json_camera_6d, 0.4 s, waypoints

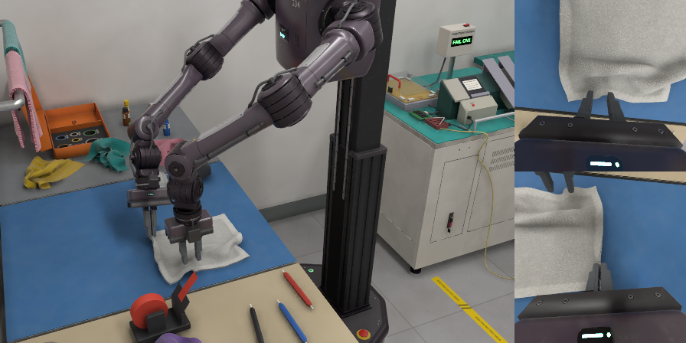R -292 168 1566, 6 100 1, -90 6 -44, 2. L -168 218 1456, 0 87 50, 91 -21 36, 25. Base. Camera 1744, -1 -86 -50
{"right": {"position": [-0.292, 0.168, 1.566], "rotation": [0.438, -0.016, -0.899, -0.897, 0.062, -0.438], "gripper": 0.002}, "left": {"position": [-0.168, 0.218, 1.456], "rotation": [-0.416, -0.455, 0.788, 0.909, -0.212, 0.358], "gripper": 0.025}, "base": [0.000, 0.000, 0.000]}

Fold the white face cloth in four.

{"right": {"position": [-0.292, 0.168, 1.566], "rotation": [0.437, -0.016, -0.899, -0.897, 0.064, -0.437], "gripper": 0.000}, "left": {"position": [-0.167, 0.246, 1.473], "rotation": [-0.414, -0.456, 0.788, 0.910, -0.215, 0.354], "gripper": 0.031}, "base": [0.000, 0.000, 0.000]}
